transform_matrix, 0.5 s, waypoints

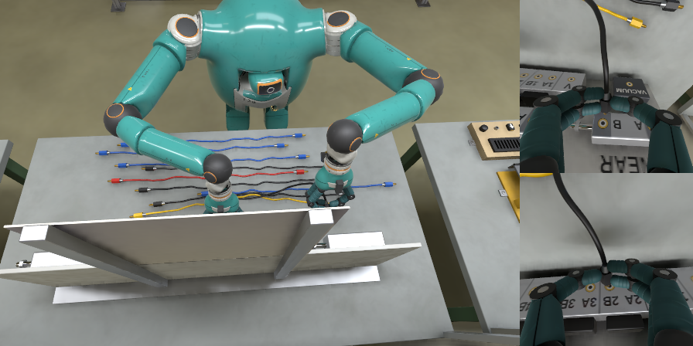R 598 -140 81, 34 0 -94, 3 100 1, 8, tips 0 -15 129, 12 9 131, -12 12 132. L 590 137 189, 34 1 -94, -4 100 0, 8, tips 0 13 129, 12 -10 131, -12 -14 131. Base. Camera 838 -82 931, -43 6 -90, 7 100 3
right matrix: -0.938 0.029 0.345 0.598 0.032 0.999 0.002 -0.140 -0.344 0.013 -0.939 0.081; gripper: 0.008; thumb: 0.000 -0.015 0.129; index: 0.012 0.009 0.131; middle: -0.012 0.012 0.132
left matrix: -0.939 -0.044 0.342 0.590 -0.043 0.999 0.011 0.137 -0.342 -0.005 -0.940 0.189; gripper: 0.008; thumb: 0.000 0.013 0.129; index: 0.012 -0.010 0.131; middle: -0.012 -0.014 0.131
base: 0.000 0.000 0.000

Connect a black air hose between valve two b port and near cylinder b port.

right matrix: -0.939 -0.008 0.345 0.607 -0.004 1.000 0.013 -0.137 -0.345 0.011 -0.939 0.062; gripper: 0.000; thumb: 0.000 -0.001 0.121; index: 0.012 -0.003 0.123; middle: -0.012 -0.002 0.123
left matrix: -0.940 -0.001 0.340 0.606 -0.001 1.000 -0.001 0.137 -0.340 -0.001 -0.940 0.185; gripper: 0.000; thumb: 0.000 -0.004 0.117; index: 0.012 0.005 0.121; middle: -0.012 0.004 0.120
